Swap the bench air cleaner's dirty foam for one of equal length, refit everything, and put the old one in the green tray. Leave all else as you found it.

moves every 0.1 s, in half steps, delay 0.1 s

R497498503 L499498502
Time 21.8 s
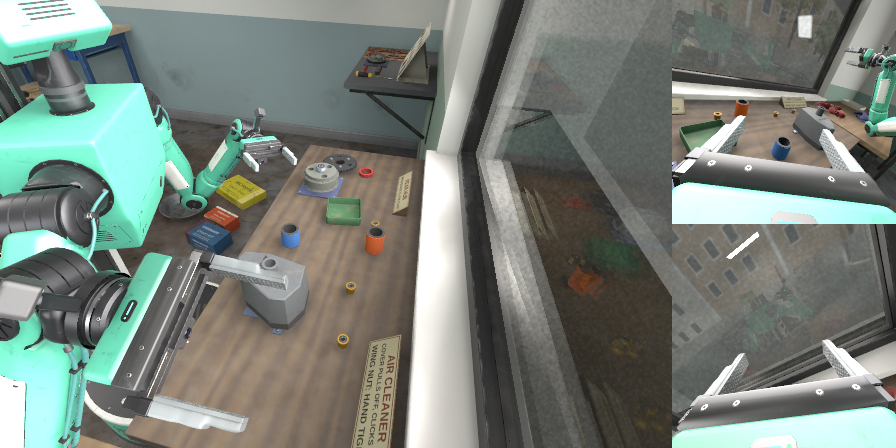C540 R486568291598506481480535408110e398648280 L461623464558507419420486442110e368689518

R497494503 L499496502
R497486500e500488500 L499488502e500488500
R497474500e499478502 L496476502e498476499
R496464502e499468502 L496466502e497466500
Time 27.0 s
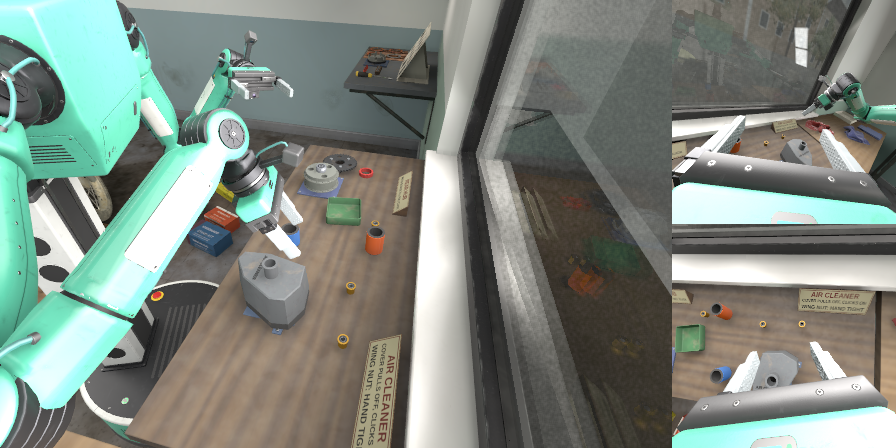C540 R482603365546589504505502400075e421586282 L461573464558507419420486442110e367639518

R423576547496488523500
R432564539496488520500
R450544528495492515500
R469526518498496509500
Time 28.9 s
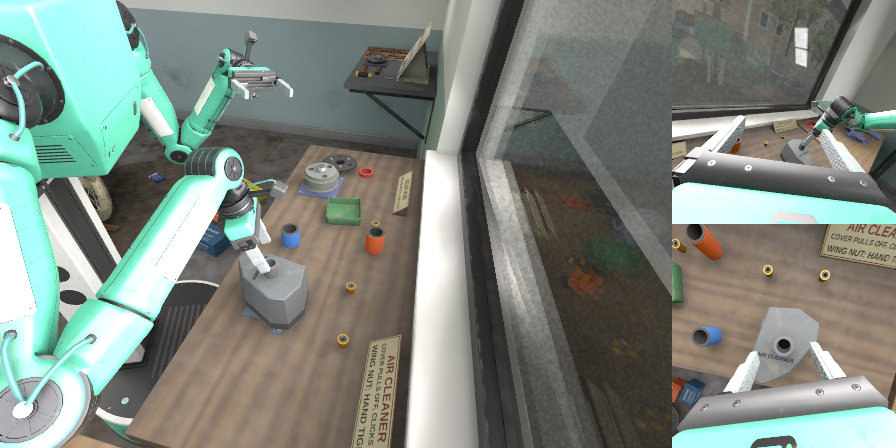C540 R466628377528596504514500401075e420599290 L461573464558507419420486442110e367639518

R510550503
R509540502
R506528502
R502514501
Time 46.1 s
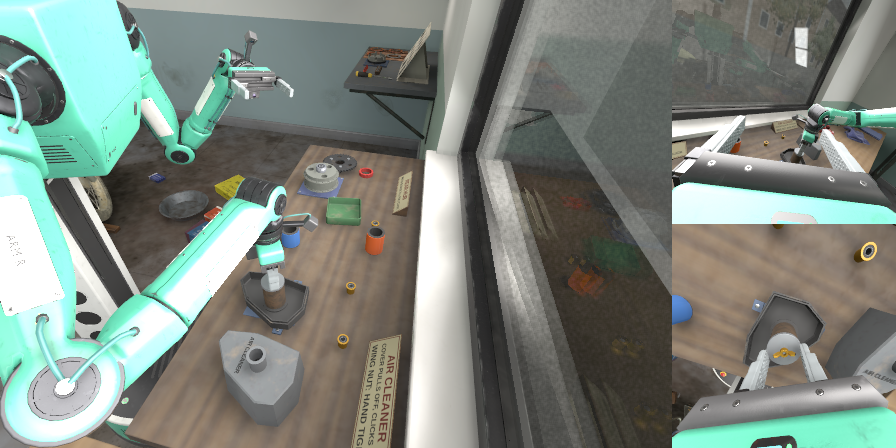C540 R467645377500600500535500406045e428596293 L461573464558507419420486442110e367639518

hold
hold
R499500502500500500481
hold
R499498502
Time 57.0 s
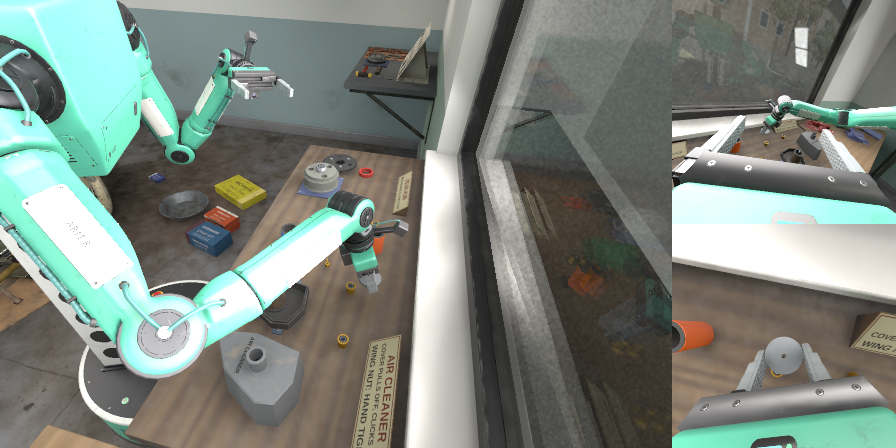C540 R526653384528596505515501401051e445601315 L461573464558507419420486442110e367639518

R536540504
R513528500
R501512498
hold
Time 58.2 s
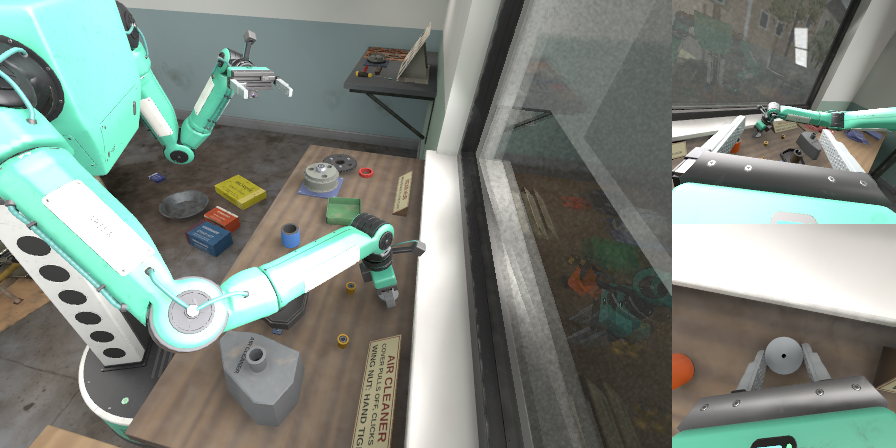C540 R536666385529596504514500401051e448604324 L460573464558507419420487442110e367639518

R497514500499500502522
hold
hold
hold
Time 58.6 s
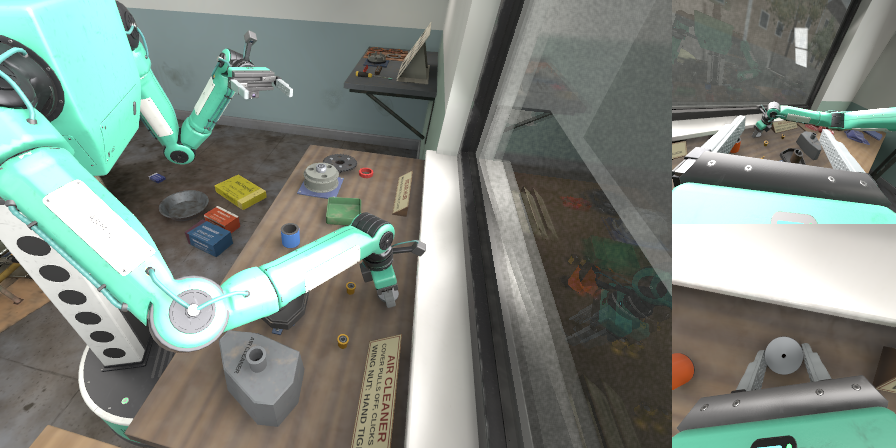C540 R536666385528596504514500401051e448604324 L460573464558507419420486442110e367639518

hold
hold
hold
hold
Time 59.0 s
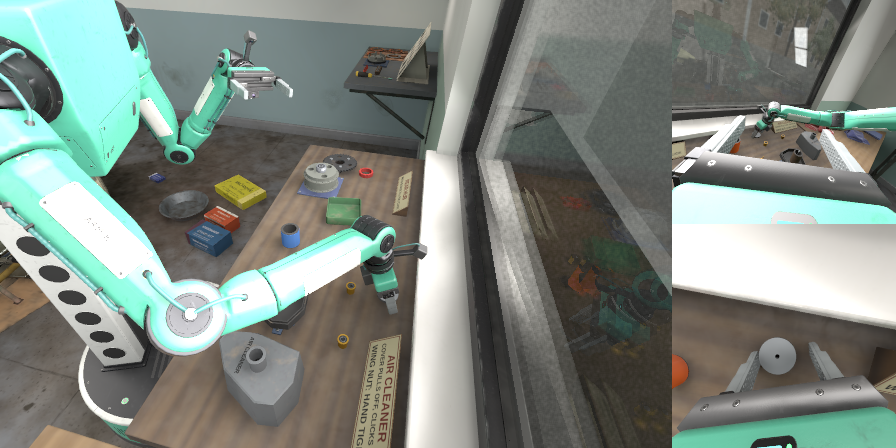C540 R536666382528596504514500401071e448604323 L460573463558507419420487442110e368639517

R496506517
R496492517
R486474514
R467456501
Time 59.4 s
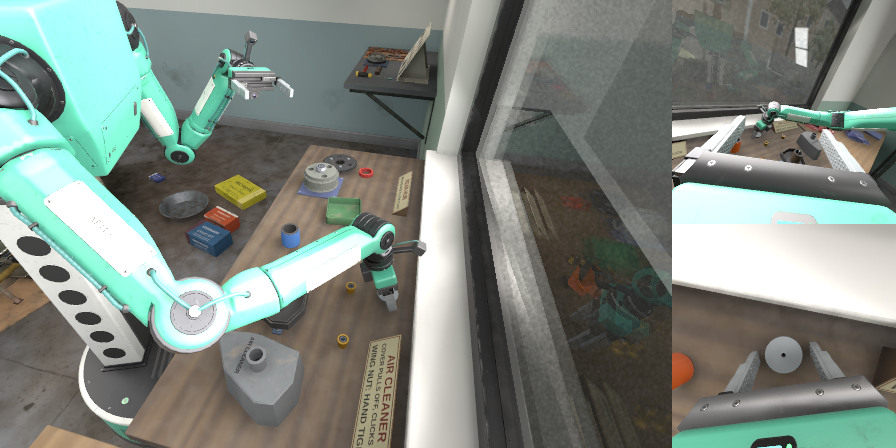C540 R536665385528596504515500401073e448604323 L461573464558507419420486442110e367639518

R440452491
R417454487
R405462488
R401466489
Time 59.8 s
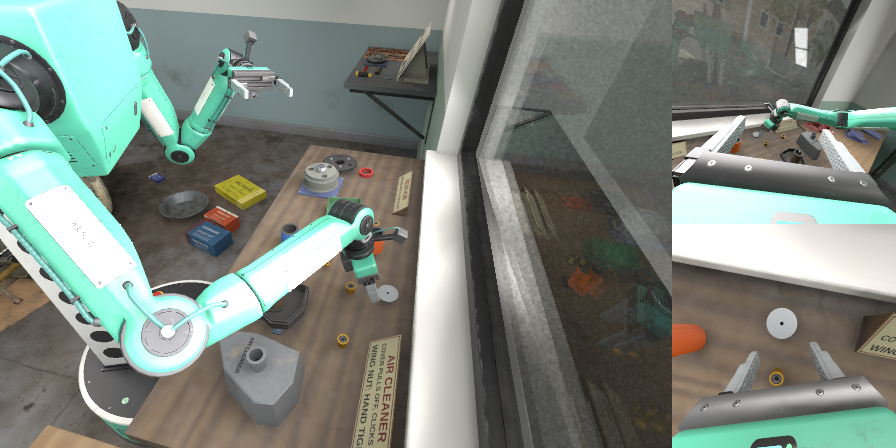C540 R522656383529596504514500401073e444602314 L460573464558507419420486442110e367639518

R400470491
R397472491500498500500
R397474488
R397474488
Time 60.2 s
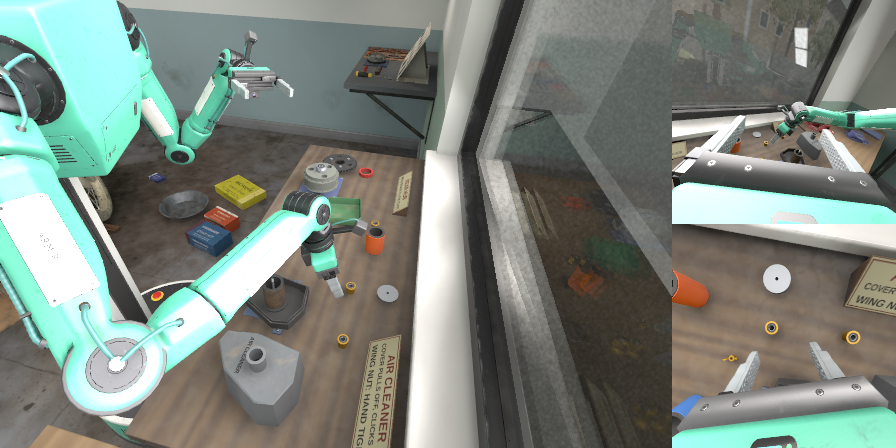C540 R501649381529595504515500401073e434601302 L461573464558507419420486442110e367639518

R397474488500500503500
R398476490
R398478490499498502500
R400478491
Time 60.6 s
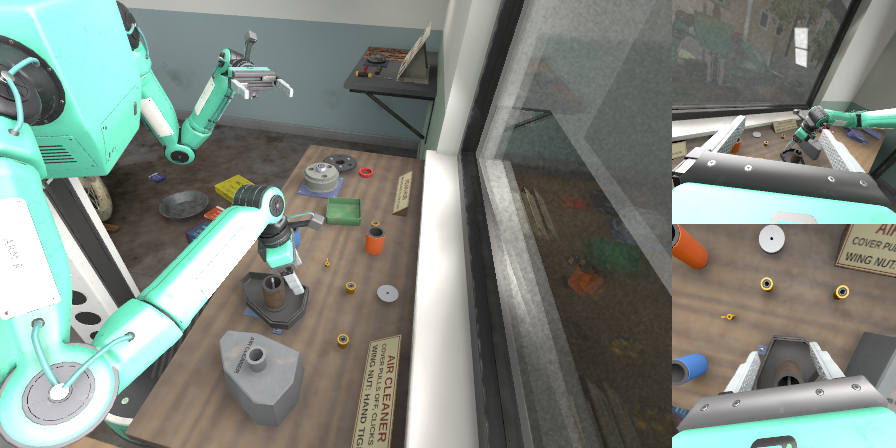C540 R482645379529596505515500401073e425598293 L461573464558507419420486442110e367639518

R417482492
R441488495
R466494497
hold
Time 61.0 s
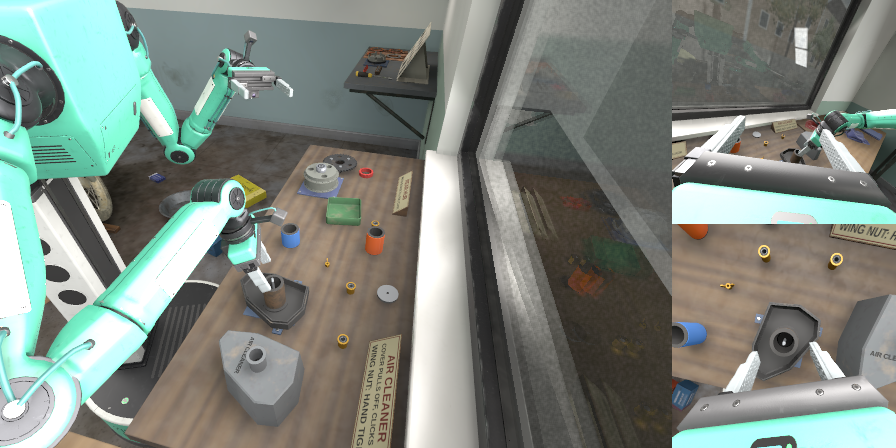C540 R464641377529596504516500401073e419595287 L460573464558507419420486442110e367639518

hold
hold
R502510501
R506524502
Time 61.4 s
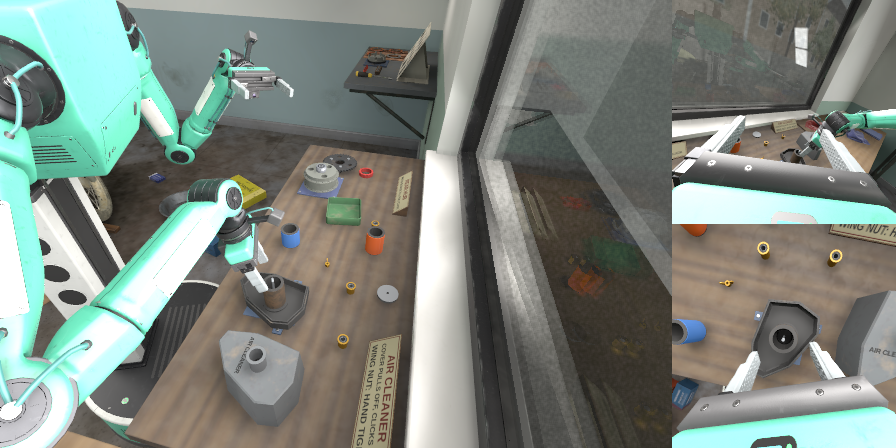C540 R463641377528596504516500401073e418595286 L461573464558507419420486442110e368639518

R510540503
R514552502
R514554502
R512548502
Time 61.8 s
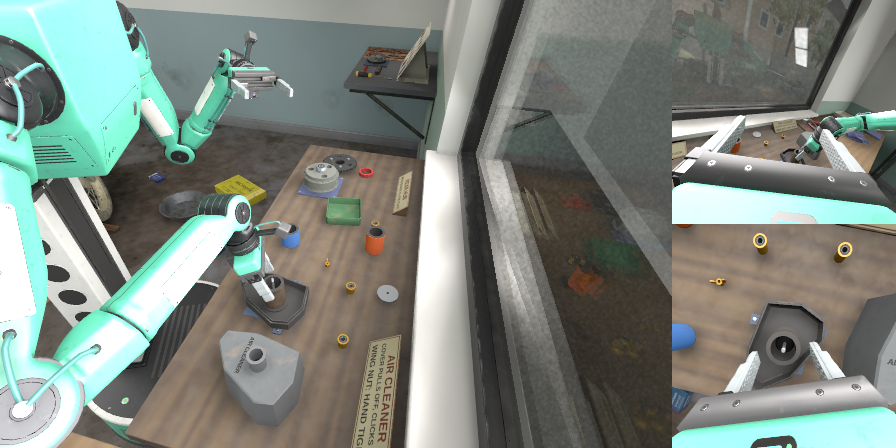C540 R466651377528596504516500401073e417598288 L461573464558507419420486442110e368639518

R509538502
R509530502
R504516501
hold
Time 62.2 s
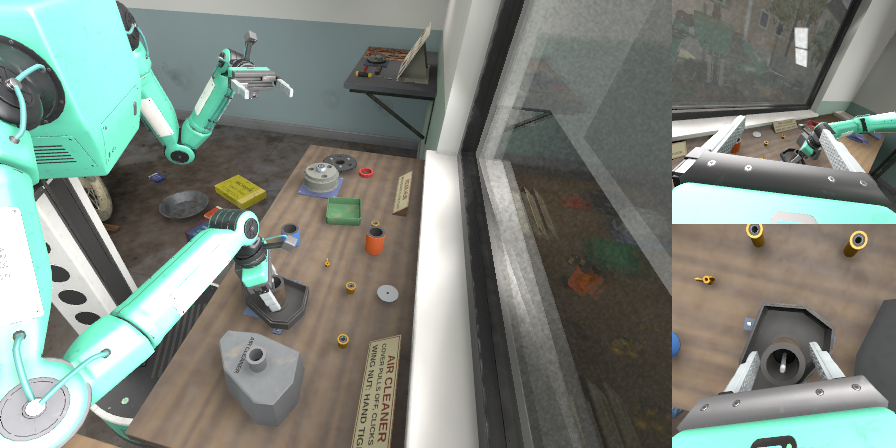C540 R468659378528596504516500401073e417601290 L461573464558507419420486442110e368639518

R497498500
hold
R497498500500500500471
hold
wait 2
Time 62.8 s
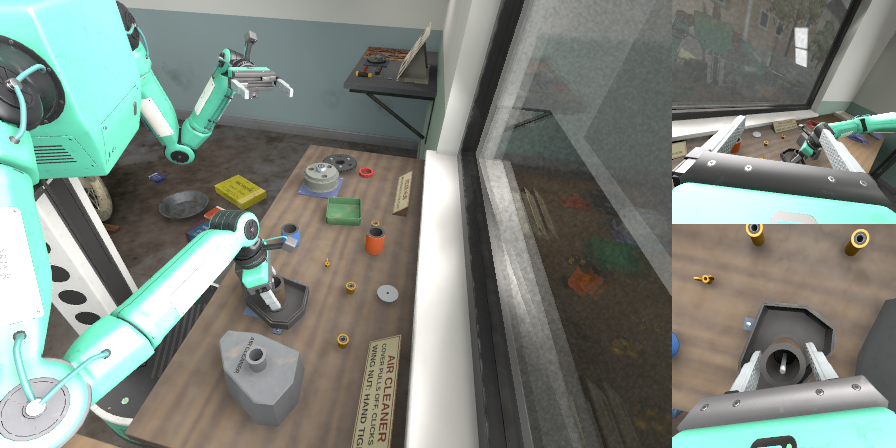C540 R468659377528596504516500401052e416601290 L461573464558507419420486442110e367639518

R499496502500500500494
R499488502
R499476502
R499468502
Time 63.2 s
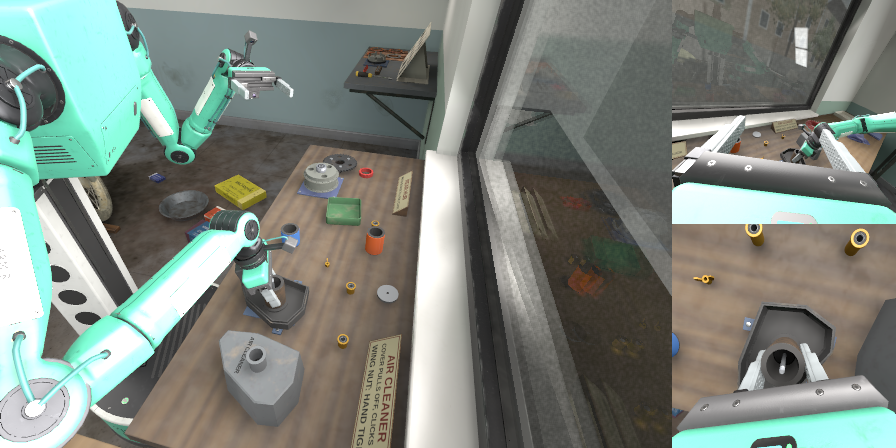C540 R468659377528596505516500401047e416601290 L461573464558507419420486442110e368639518

R499470502
R499482502
hold
R497498500
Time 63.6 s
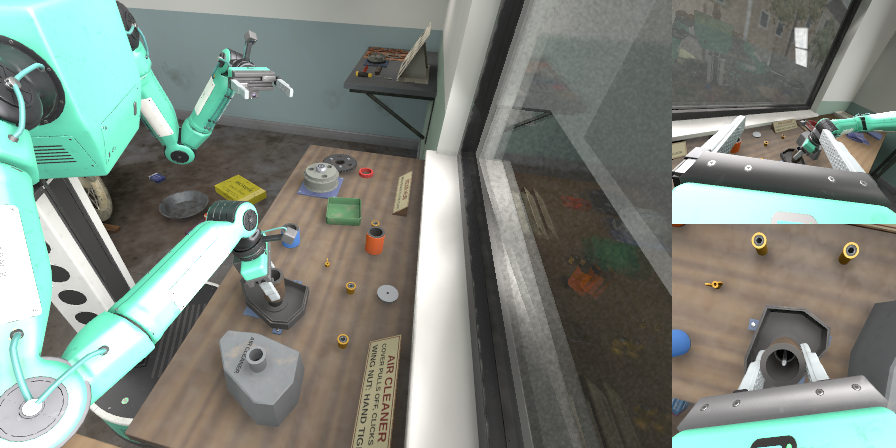C540 R468653378528596504516500401048e418599289 L461573464558507419420486442110e367639518

hold
R497498500500500500490
hold
R500496500
R500482500
R499466502
R499446502e518480494
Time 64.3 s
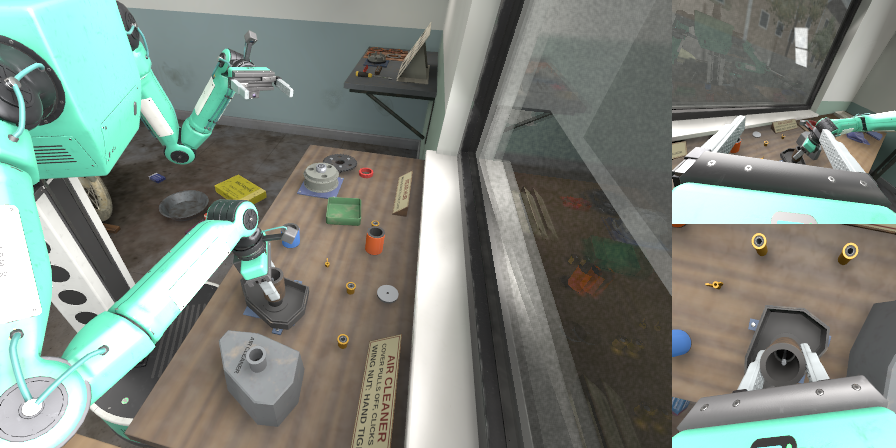C540 R468652377528596504516500401048e418599289 L461573464558507419420486442110e367639518

R500432503
R503434508500496500500
R507448522500492500500
R523466551500488500500
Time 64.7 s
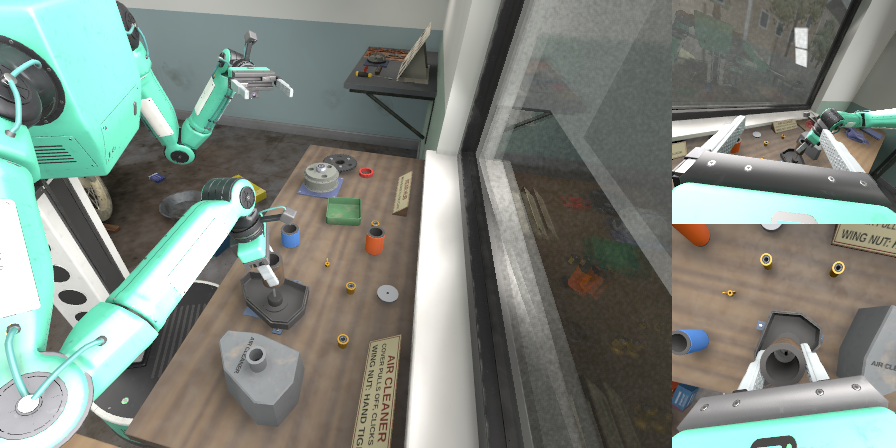C540 R469640378528596505517500401048e422595288 L461573464558507419420486442110e367639518

R538482579500482500500
R546494594500478500500
R548500598501476498500
R548502598501476498500
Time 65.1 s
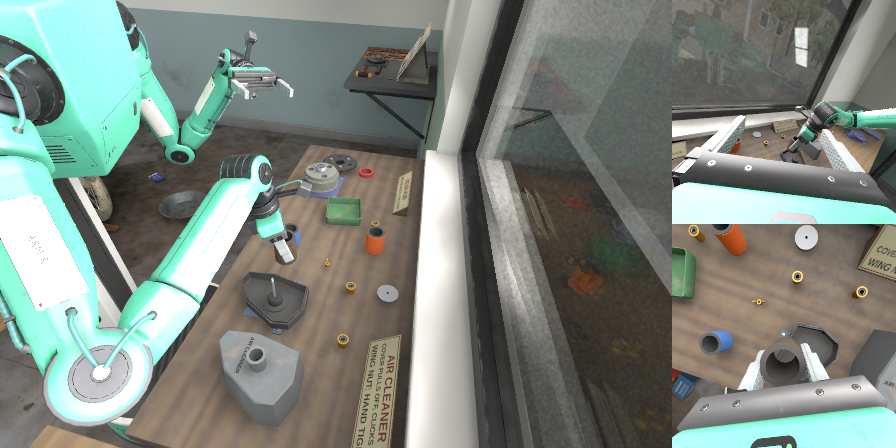C540 R476635393527596508529500404048e433601302 L461573464558507419420486442110e368639518

R546504597501476498500
R545506596501476498500
R546510597501476498500
R546510597501478498500
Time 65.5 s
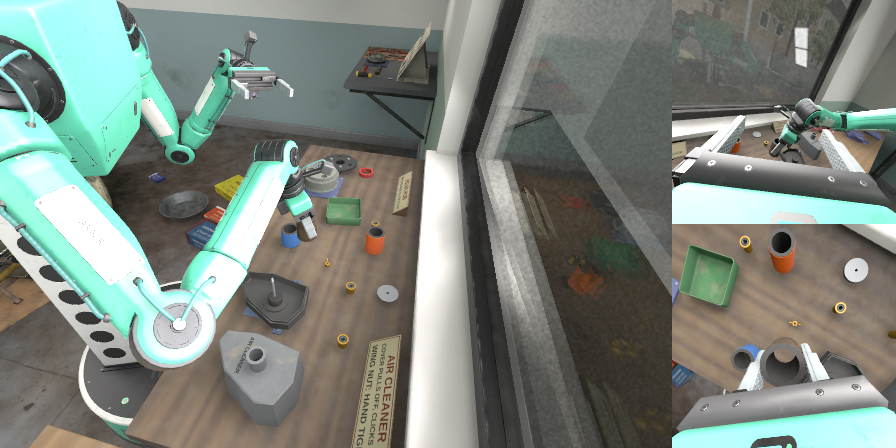C540 R485636411526596512544500410048e445605320 L461573464558507419420486442110e367639518

R545512596500478500500
R545514596500476500500
R546516594501476498500
R547518593501476498500
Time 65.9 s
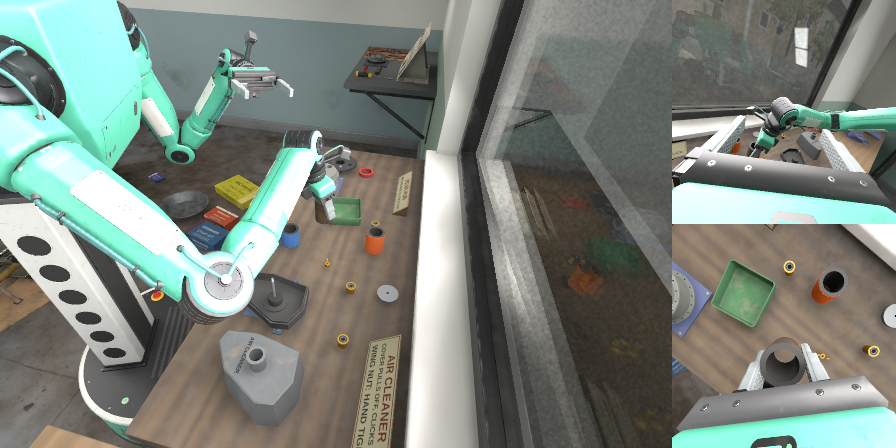C540 R495639432523596516559500419048e455605339 L461573464558507419420486442110e367639518

R546520591501478498500
R544524590503478500500
R541528582503478500500
R529528556501484498500
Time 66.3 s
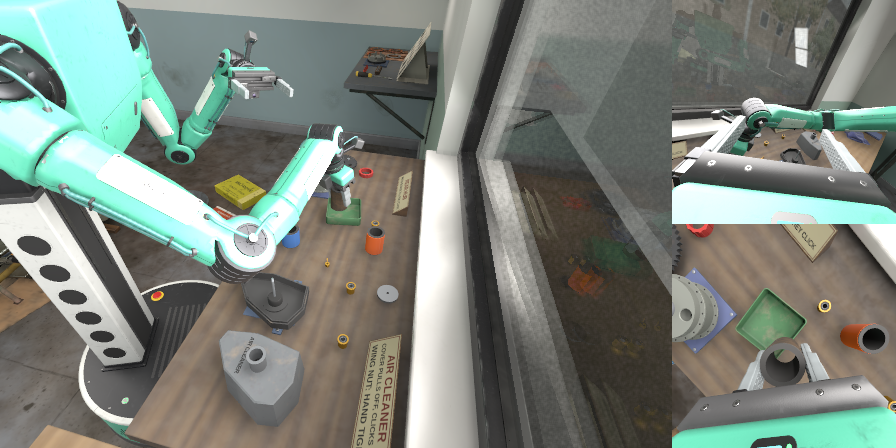C540 R506644455519596520573500432048e460602358 L461573464558507419420486442110e367639518

R515524531501490498500
R505514512
hold
hold
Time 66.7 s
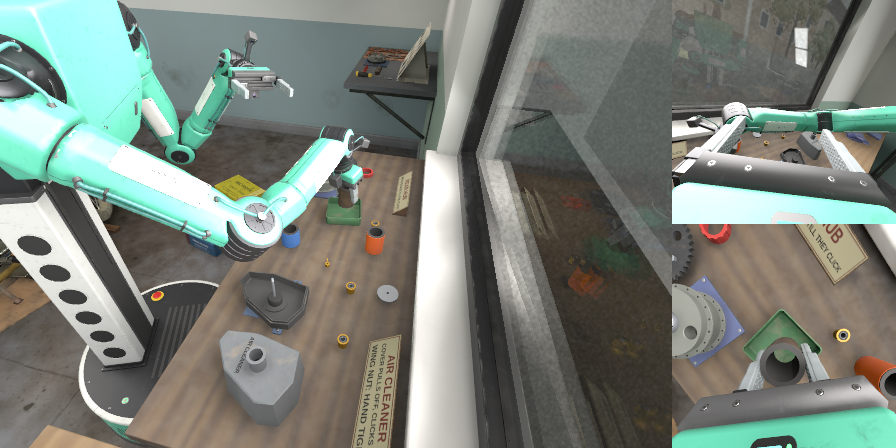C540 R511649464517596522579500439048e461601367 L461573464558507419420486442110e367639518

hold
hold
hold
R498498496
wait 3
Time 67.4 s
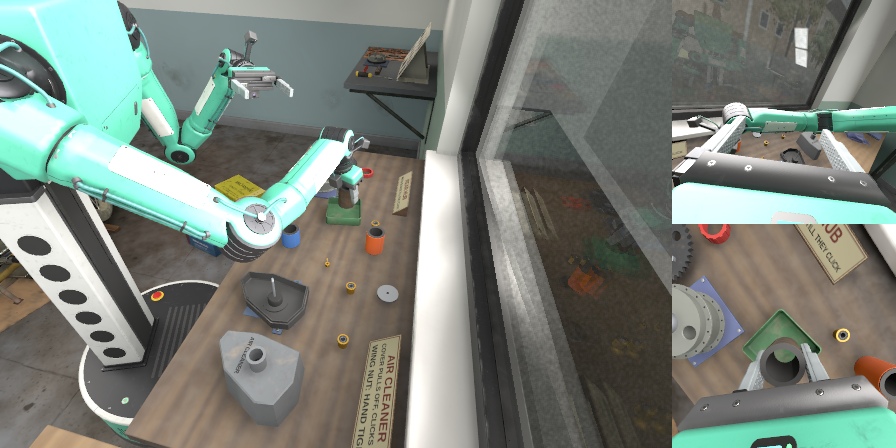C540 R511650464517596523579500439048e461601367 L461573464558507419420486442110e367639518

R495514506
R491530511
R492544509
R496546502
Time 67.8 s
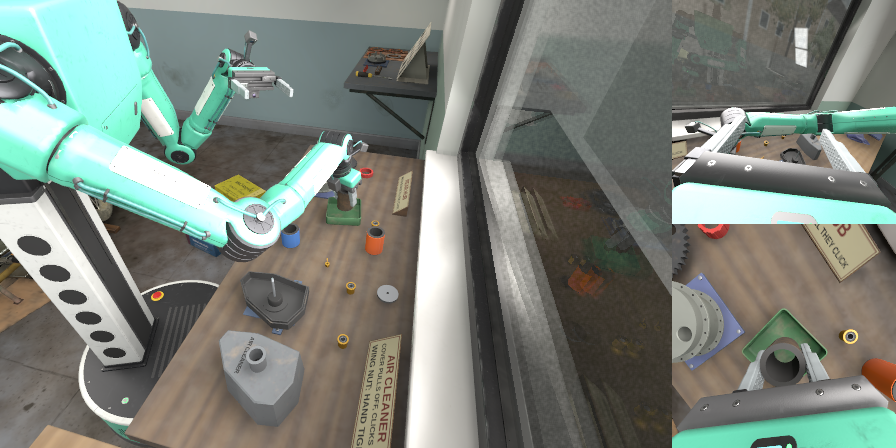C540 R510654465517596523579500439048e460602368 L461573464558507419420486442110e367639518

R498538499
R498522499
R498508499
hold
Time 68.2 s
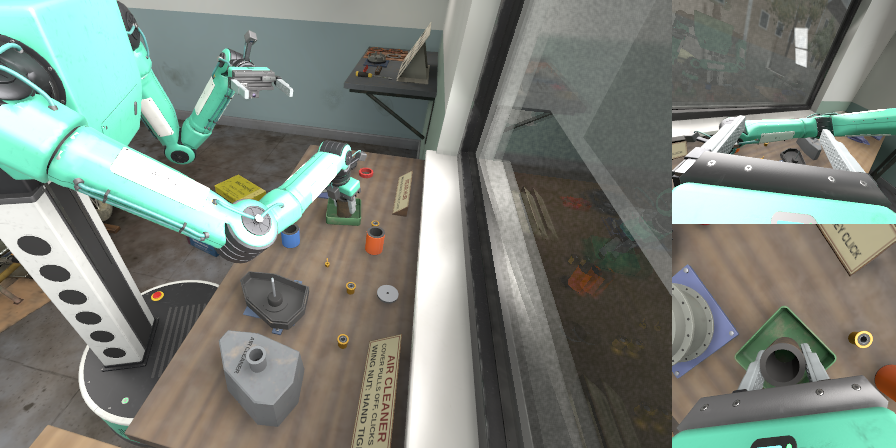C540 R510661466518596523579500439049e458604370 L461573464558507419420486442110e367639518

hold
R497506497500500500525
hold
hold
hold
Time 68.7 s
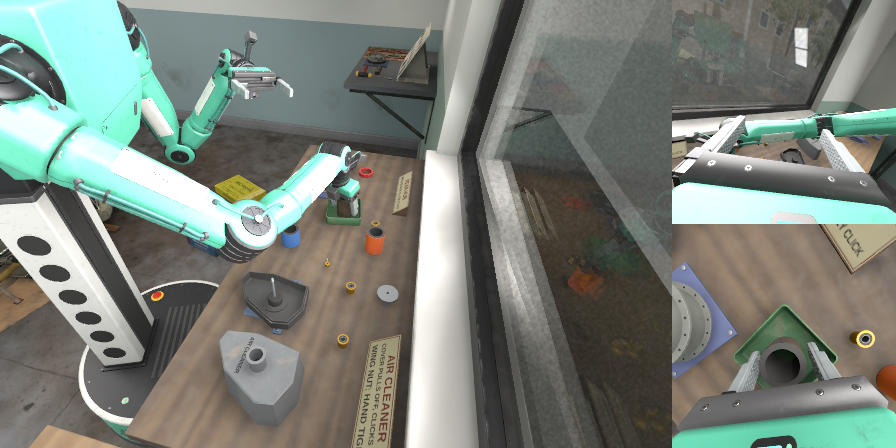C540 R510662466518596522579500439073e458605370 L461573464558507419420486442110e367639518

R498488499
R500474497
R500454497
R501434496500504500500
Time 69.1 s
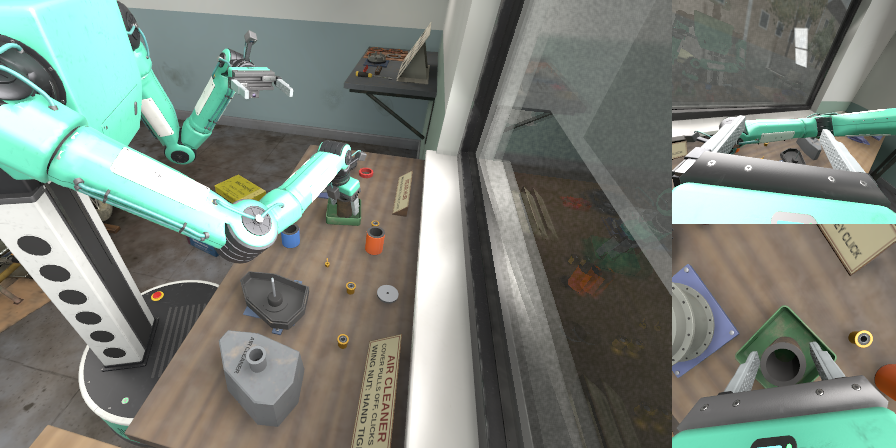C540 R510659466518596522579500439073e459604370 L461573464558507419420486442110e367639518

R507428480500512500500
R516438456500520500500
R527456431500526500500e505496454
R536470412500530500500e500500445
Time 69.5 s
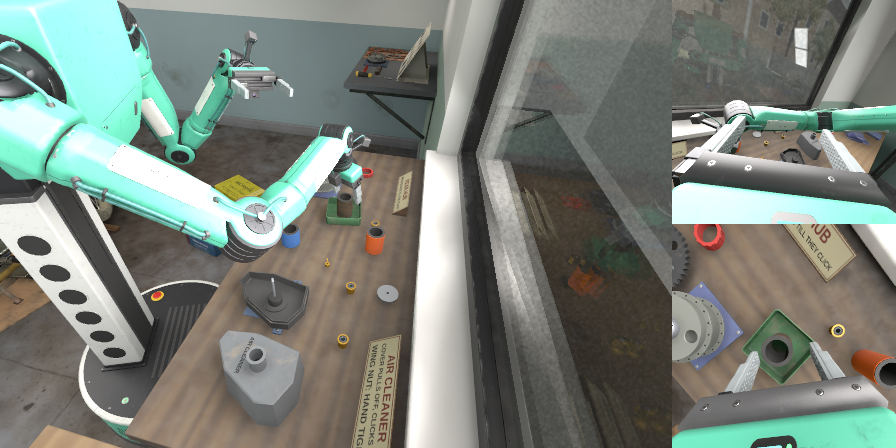C540 R511647463519596521575500434073e462600365 L461573464558507419420486442110e367639518

R539484402500532500500
R540492400500532500500
R539498402500532500500
R538500403500532500500
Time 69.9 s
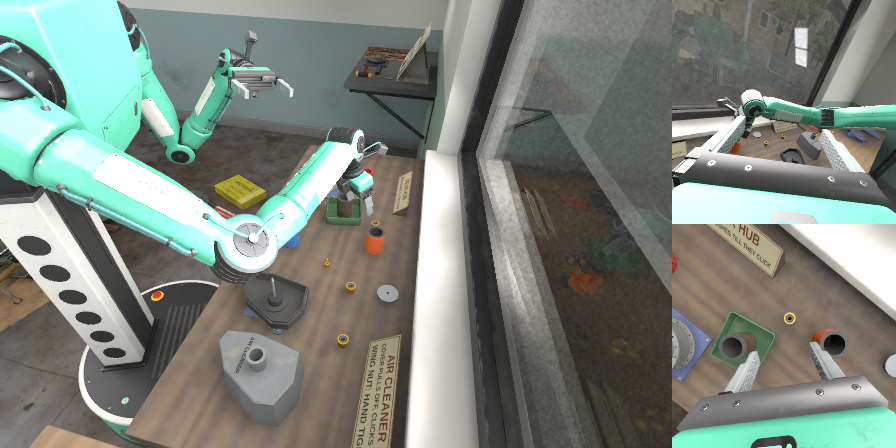C540 R520642441524596516556500417073e461600352 L461573464558507419420486442110e368639518

R532502419500526500500
R522502443500518500500
R512502468498512499500
R503500487
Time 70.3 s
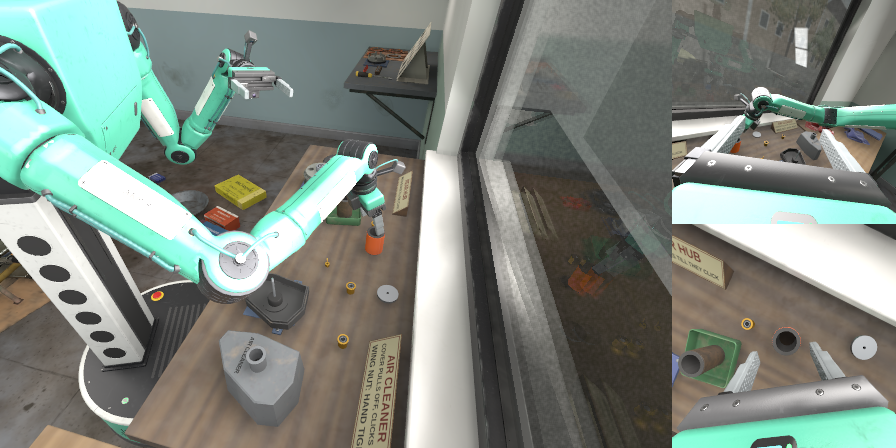C540 R527643426526596512541501409073e460599342 L461573464558507419420486442110e367639518

hold
hold
hold
R496508505500498500500
R495522509
